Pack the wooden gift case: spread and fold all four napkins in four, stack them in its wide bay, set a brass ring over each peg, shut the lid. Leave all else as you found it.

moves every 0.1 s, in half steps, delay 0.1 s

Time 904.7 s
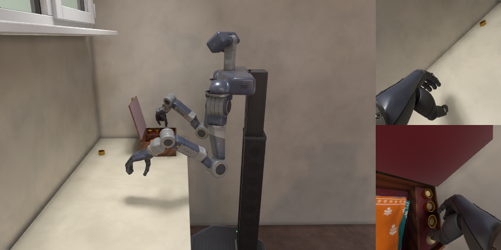C517 R456649741517596521423500564028t515517624i515577626m506543574r490540566l479539559e527648700 L442653561483598503597518485050t515485625i521421625m504421625r487420621l472418609e536652572

hold
R502500499
hold
R501498497t500496500i500504500
R501496488502500499500t500493500i500508500
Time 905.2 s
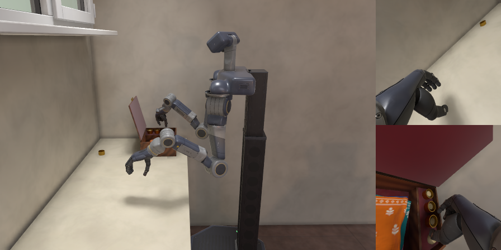C517 R456649741517596521423500564029t515516625i515577626m506543574r490540566l479539559e527648700 L442653561483598503597518485050t515485625i521421625m504421625r487420621l472418609e536652572

R501496477502498499500
R501496459
R499494444502498499500
R497492431504498498500
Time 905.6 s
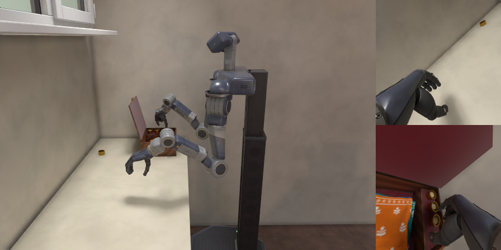C517 R456648732518596523422500563039t515510624i515584626m506543574r490540566l479539559e527648698 L442653561483598503597518485050t515485625i521421625m504421625r487420621l472418609e536652572

R495494423
R494496421503498496500
R492496422
R492496421501498497500e481494494
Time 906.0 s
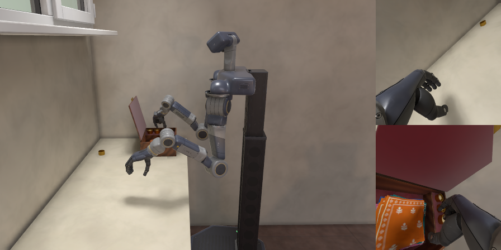C517 R454647716519595525421500562039t515510624i515584626m506543574r490540566l479539559e524648695 L442653561483598503597518485050t515485625i521421625m504421625r487420621l472418609e536652572

R492498421504496498500e478492493
R492500422
R490502422501498497500
R488502422503498496500
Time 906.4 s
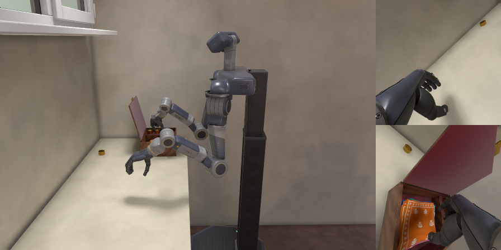C517 R452648696520594528420500560039t515510624i515584626m506543574r490540566l479539559e520646693 L442653561483598503597518485050t515485625i521421625m504421625r487420621l472418609e536652572

R488504422503498496500
R489504429502496499500e478492459
R491504441502496499500e488496452
R493502456502498499500e493496461
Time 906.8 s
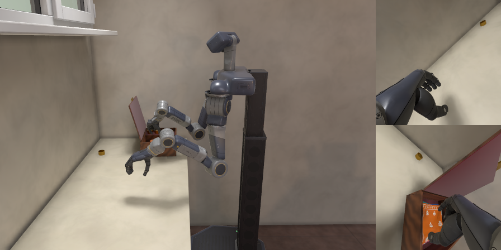C517 R449648683521593530419500558039t515510624i515584626m506543574r490540566l479539559e515644685 L442653561483598503597518485050t515485625i521421625m504421625r487420621l472418609e536652572

R496502471e493494474
R499502485
hold
R501498502500500500500
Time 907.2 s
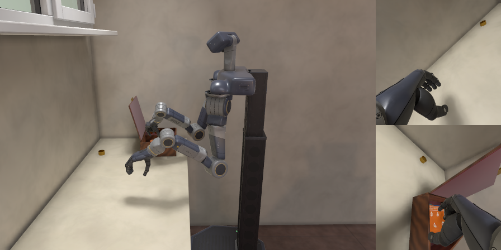C517 R448649679521593531419500558039t515510624i515584626m506543574r490540566l479539559e514644682 L442653561482598503597518485050t515485625i521421625m504421625r487420621l472418609e536652572

hold
B501501501
B505506508
B514516520
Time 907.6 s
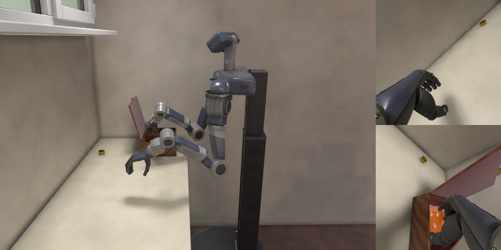C517 R448649677521593531418500557039t515510624i515584626m506543574r490540566l479539559e513644681 L442653559482598502597518486050t515485625i521421625m504421625r487420621l472418609e535652571

B524527534
B531537545
B535543553
B537545555
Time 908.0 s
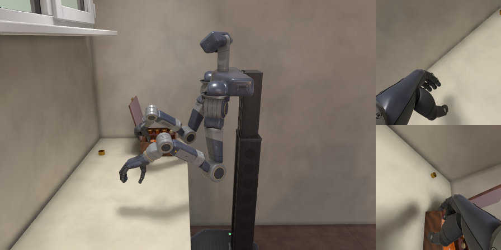C517 R428649648517593533411500546039t515510624i515584626m506543574r490540566l479539559e493644660 L438653531482598500598518498050t515485625i521421625m504421625r487420621l472418609e529652554

B536543554
B532538548
B525530538
B516520525
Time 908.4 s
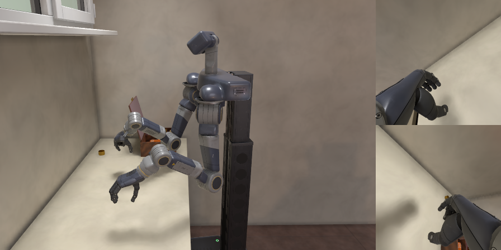C517 R412649612512593536406500533039t515510624i515584626m506543574r490540566l479539559e474644634 L438654497483598498598518513050t515485625i521421625m504421625r487420621l472418609e526652535

B507509511
hold
hold
hold
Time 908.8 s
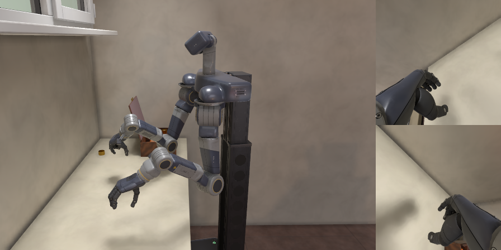C517 R411649609511593535405500531039t515510624i515584626m506543574r490540566l479539559e473644631 L440653494482598497597518514050t515485625i521421625m504421625r487420621l472418609e526652532

hold
R499500494
hold
hold
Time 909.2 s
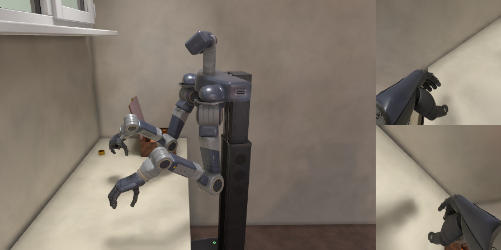C517 R410649608512593536405500531039t515510624i515584626m506543574r490540566l479539559e472644631 L439653493483598498597518515050t515485625i521421625m504421625r487420621l472418609e525652532

hold
hold
R495502512
R485506524
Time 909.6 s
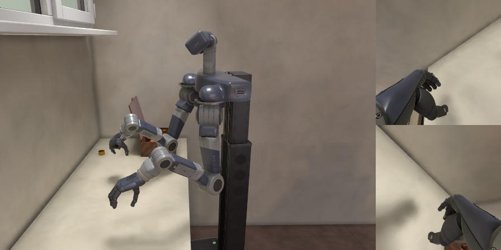C517 R410649609511593536405500531039t515510624i515584626m506543574r490540566l479539559e472644631 L439653494482598497597518515050t515485625i521421625m504421625r487420621l472418609e525652532

R477508537502502499500
R469512548
R461516559502502499500
R457518568504502500500
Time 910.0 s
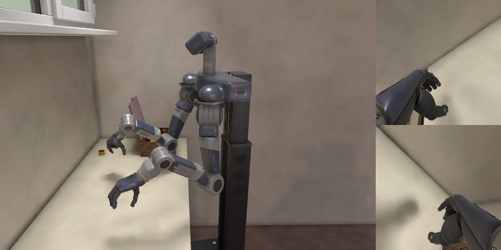C517 R403652619513592537405500533039t515510624i515584626m506543574r490540566l479539559e472644634 L439653494482598497597518515050t515485625i521421625m504421625r487420621l472418609e525652532

R456518571504502500500
R456518571502504499500
R458518570502504499500
R458516570
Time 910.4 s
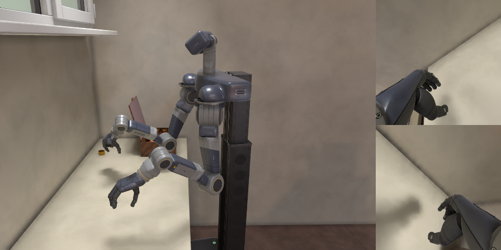C517 R393656634515591539406501535039t515510624i515585626m506543574r490540566l479539559e471644639 L439653494482598497597518515050t515485625i521421625m504421625r487420621l472418609e525652532

R456516571503502501500
R456518571
R458518570501502502500
R461518571
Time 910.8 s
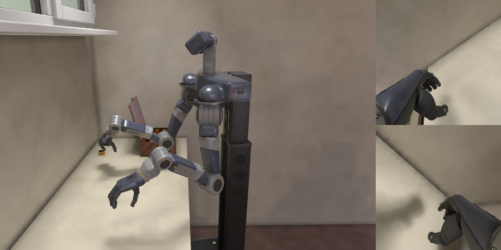C517 R383660649516591539407500537039t515510624i515585626m506543574r490540566l479539559e468643642 L439653494482598497597518515050t515485625i521421625m504421625r487420621l472418609e525652532

R459516572500504500500
R459516572
R461518571499502503500
R462518573499502503500
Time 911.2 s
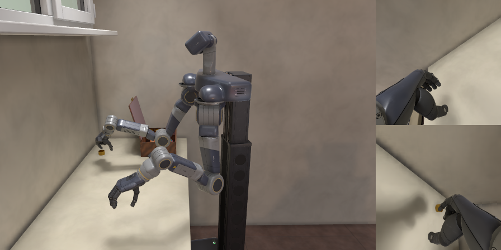C517 R374664665517591539408501539039t515510624i515585626m506543574r490540566l479539559e464640646 L439653494482598497597518515050t515485625i521421625m504421625r487420621l472418609e525652532

R462518573501504502500
R463518570
R466516564501502502500
R471512556
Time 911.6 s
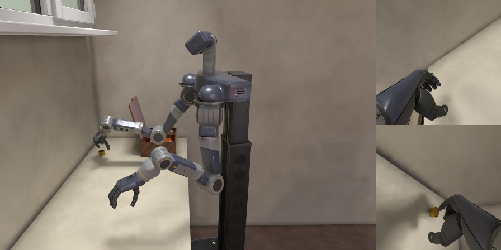C517 R365668680518591539409500541039t515510624i515585626m506543574r490540566l479539559e457636651 L439653494482598497597518515050t515485625i521421625m504421625r487420621l472418609e525652532

R480508543501502502500
R486506528
R494502514
R500498504
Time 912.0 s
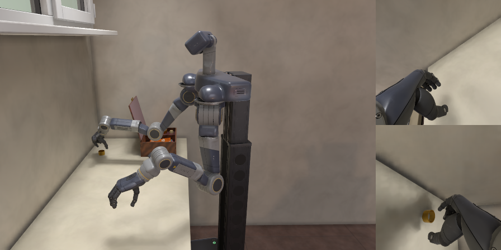C517 R361670687518591539409500542039t515510624i515585626m506543574r490540566l479539559e454633653 L439653494482598497597518515050t515485625i521421625m504421625r487420621l472418609e525652532

hold
hold
R501500502t500504500i500499500
R497502504t501509500i501494500m500500499r500500499l500500499
R495504507t500503500i500499500m499500500r500499500l500500501
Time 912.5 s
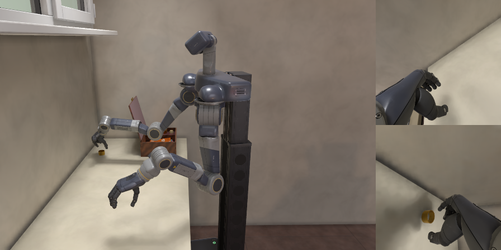C517 R361670687517591539409500542035t515513625i515583626m506543574r490540566l479539559e454632653 L439653494482598497597518515050t515485625i521421625m504421625r487420621l472418609e525652532

R494508510t500498500i500499500
R495510512498500501500m500500501r500500501l500500501
R493512513
R492514511
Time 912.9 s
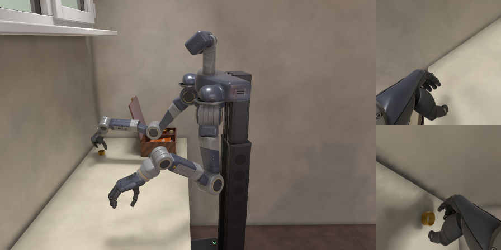C517 R359673690517591538409500542036t515512625i515582626m506543575r490540566l478539560e453631654 L439653494482598497597518515050t515485625i521421625m504421625r487420621l472418609e525652532

R496516509
R498518505
R500518504500500500500
R501516502
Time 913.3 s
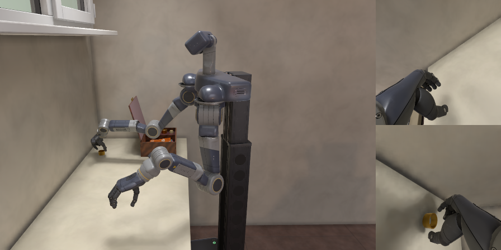C517 R358678691518591538409500542036t515511625i515582626m506543575r490540567l478539560e452630655 L439653494482598497597518515050t515485625i521421625m504421625r487420621l472418609e525652532

R503514501
R502510499
R502508499
R502502499
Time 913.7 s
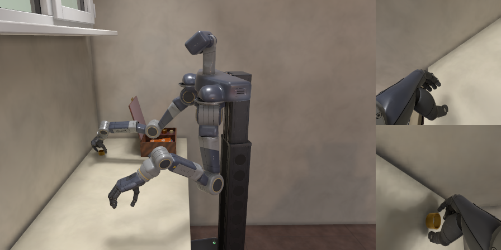C517 R358680691518591538409500542036t515511625i515582626m506543575r490540567l478539560e451630655 L439653494482598497597518515050t515485625i521421625m504421625r487420621l472418609e525652532

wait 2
Rt500505500i500496500
hold
Rt500505500i500495500
Rt500504500i500495500
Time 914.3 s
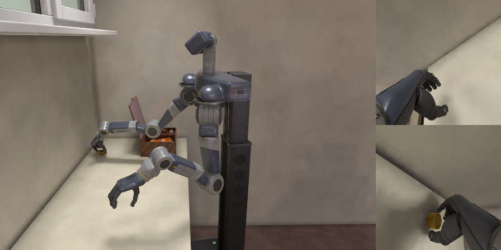C517 R358680691517591538409500542031t515515625i515579626m506543575r490540567l478539560e452630655 L439653494482598497597518515050t515485625i521421625m504421625r487420621l472418609e525652532

Rt500504500i500494500
Rt500504500i500494500
Rt500504500i500494500
Rt500504500i500494500
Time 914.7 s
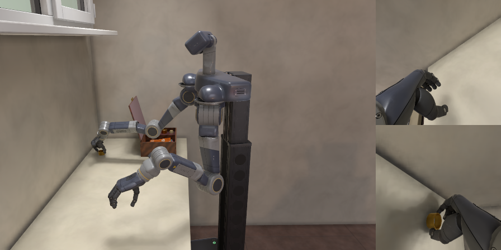C517 R358680691517591538409500542024t515519625i515573626m506543575r490540567l478539560e452630655 L439653494482598497597518515050t515485625i521421625m504421625r487420621l472418609e525652532

Rt500503499i500496499m500500499r500500499l501500499
Rt500508498i501491498m500500498r500500498l501500498
Rt501514497i502486496m500500497r500500497l501500497
Rt501515497m500500497r500500497
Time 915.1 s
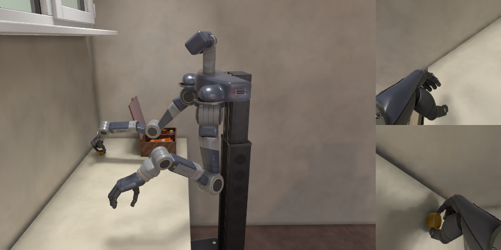C517 R358680691517591538409500542022t515520624i515571625m506543573r490540565l479539559e452630655 L439653494482598497597518515050t515485625i521421625m504421625r487420621l472418609e525652532

Rt501515497i502485496m500500497r500500497l501500497
Rm500500497r500500497
Rm500500497r500500497l501500498
Rm500500497r500500497l500500498
hold
Rm500500497r500501497l500500498
hold
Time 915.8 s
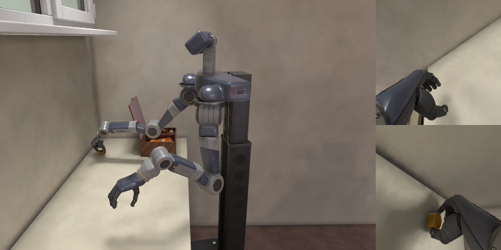C517 R358680691517591538409500542021t515520624i515570625m506543566r490540559l479539553e452630655 L439653494482598497597518515050t515485625i521421625m504421625r487420621l472418609e525652532

Rm500500497r500501498l500501498
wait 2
R505486497m500501499r500501499l500501499
R507472492
R511460483
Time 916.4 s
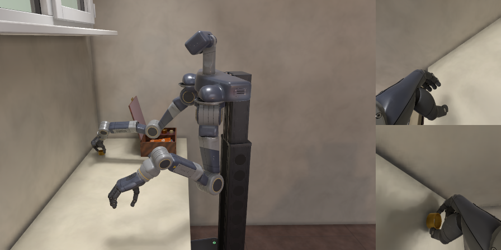C517 R358678691517591538409500542021t515520624i515570625m506544564r490541557l478541552e452630655 L439653494483598497597518515050t515485625i521421625m504421625r487420621l472418609e525652532

R516452471i501486497m500501499r499501499l500501499
R526454455
R534458441
R538466432500498500500
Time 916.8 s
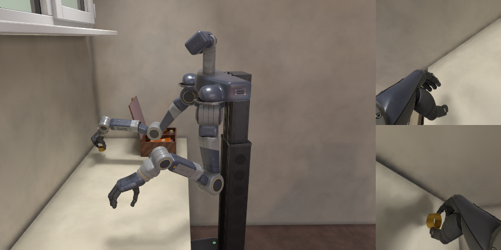C517 R362669683517591538409500542022t515521624i514570625m506545563r490542556l478542551e456635651 L439653494483598497597518515050t515485625i521421625m504421625r487420621l472418609e525652532

R537472430500496500500
R538478427
R538480427501498497500
R538480427501496497500
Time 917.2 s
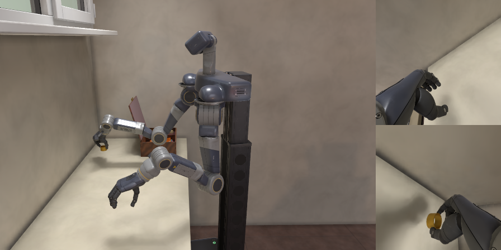C517 R370663667516591538408499539022t515521624i514570625m506545562r490542556l478542551e462639646 L439653494483598497597518515050t515485625i521421625m504421625r487420621l472418609e525652532

R541480428
R541480428500498500500
R540476431500498500500
R541476433499498498500
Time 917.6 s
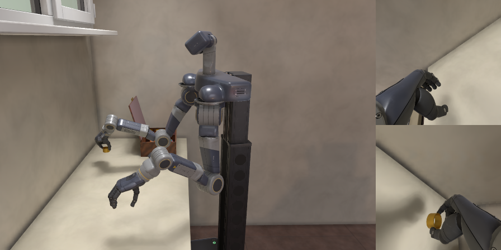C517 R379659652515591539407500537022t515521624i514570625m506545562r490542556l478542551e466642642 L439653494483598497597518515050t515485625i521421625m504421625r487420621l472418609e525652532

R543474432499496498500
R543474432
R543476432500498500500
R544476433500498500500
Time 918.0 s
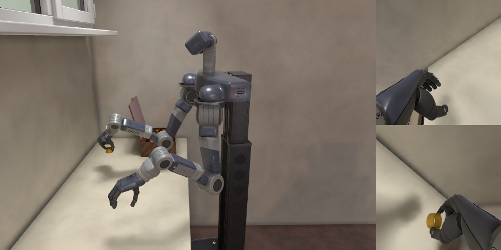C517 R388654637515591539406500535022t515521624i514570625m506545562r490542556l478542551e468643637 L439653494483598497597518515050t515485625i521421625m504421625r487420621l472418609e525652532

R544476433500496500500e499498485
R539478441
R534482450499498498500
R527486461
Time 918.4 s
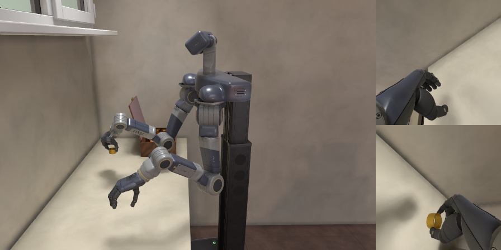C517 R397649623513591540406499533022t515521624i514570625m506545562r490542556l478542551e468642634 L439653494482598497597518515050t515485625i521421625m504421625r487420621l472418609e525652532

R518490474
R510494490t500515497i503485496r500501500
hold
hold
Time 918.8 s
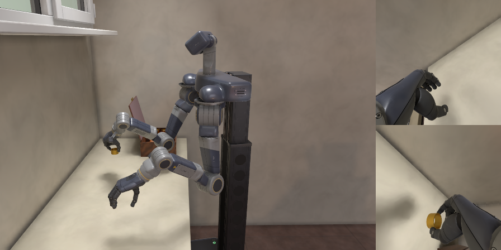C517 R400648618514591540405500533022t515521624i515570625m506545562r490543556l478542551e468642632 L439653494482598497597518515050t515485625i521421625m504421625r487420621l472418609e525652532

hold
hold
hold
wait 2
B498498498
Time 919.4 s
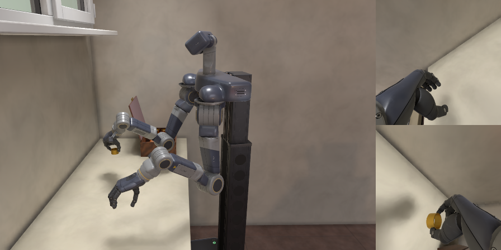C517 R400648618514591540405500533022t515521624i516570625m506545562r490543556l478542550e468642632 L439653494482598497597518515050t515485625i521421625m504421625r487420621l472418609e525652532

B491494493
B480487486
B469480478
B461475471
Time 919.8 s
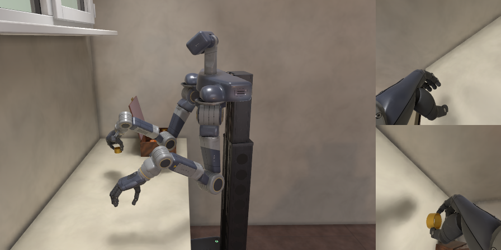C517 R410648632516591539407500537022t515521624i516570625m506545562r490543556l478542550e476642641 L442654506483598499598517510050t515485625i521421625m504421625r487420621l472418609e530652539

B454471466
B449468463
R499500498 B447467461
B447467460
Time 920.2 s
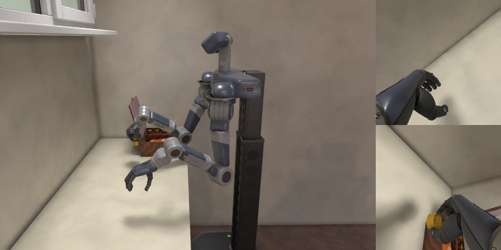C517 R431648660520591537411500546022t515521624i516570625m506545562r490543556l478542550e500642664 L451653532482598500598518500050t515485625i521421625m504421625r487420621l472418609e542652556

B448467461
B451469464
B457473469
B465478474
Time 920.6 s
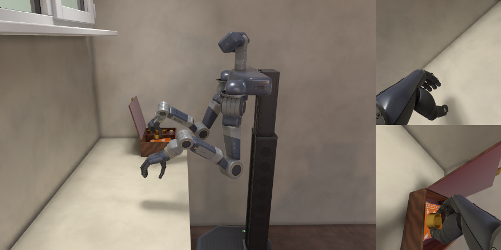C517 R458648689524591534417500556022t515521624i516570625m506545562r490543556l478542550e527642684 L464653558482598502598518489050t515485625i521421625m504421625r487420621l472418609e556652572

B474484481
B485490488
B495496495
hold
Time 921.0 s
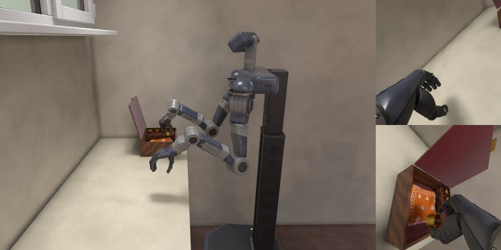C517 R469648698525591533419500559022t515521624i516570625m506545562r490543556l478542550e537642691 L469653567482598502597518485050t515485625i521421625m504421625r487420621l472418609e562652578

hold
hold
hold
hold
